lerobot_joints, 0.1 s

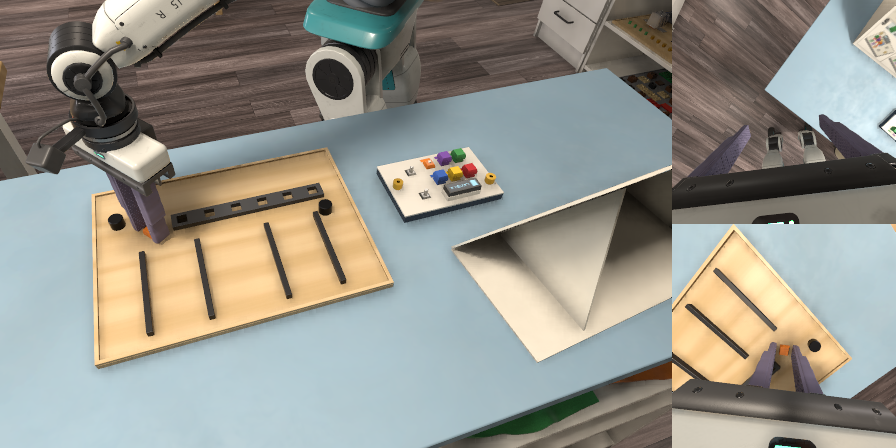R joints 106 74 109 68 72 60 -38, -68 -737 24, 0 0 -100, -99 16 0, 28. L joints 99 12 -87 88 99 -95 77, 441 0 234, 0 0 -100, 0 -100 0, 128. Torso joints 390. Base. Camera 342 -1037 552, -25 60 -76, 91 41 3
{"right_j1.pos": 105.6, "right_j2.pos": 74.5, "right_j3.pos": 109.2, "right_j4.pos": 68.5, "right_j5.pos": 71.5, "right_j6.pos": 60.1, "right_j7.pos": -38.2, "right_grip.pos": 22, "left_j1.pos": 98.8, "left_j2.pos": 12.0, "left_j3.pos": -86.9, "left_j4.pos": 88.2, "left_j5.pos": 98.5, "left_j6.pos": -95.1, "left_j7.pos": 76.9, "left_grip.pos": 100, "t1.pos": 390.2, "forward.pos": 0.0, "left.pos": 0.0, "turn_left.pos": 0.0}

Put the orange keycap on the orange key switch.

{"right_j1.pos": 105.6, "right_j2.pos": 74.6, "right_j3.pos": 109.4, "right_j4.pos": 68.7, "right_j5.pos": 71.5, "right_j6.pos": 59.8, "right_j7.pos": -38.4, "right_grip.pos": 22, "left_j1.pos": 98.8, "left_j2.pos": 12.0, "left_j3.pos": -86.9, "left_j4.pos": 88.2, "left_j5.pos": 98.5, "left_j6.pos": -95.1, "left_j7.pos": 76.9, "left_grip.pos": 100, "t1.pos": 390.2, "forward.pos": 0.1, "left.pos": -0.1, "turn_left.pos": 0.0}
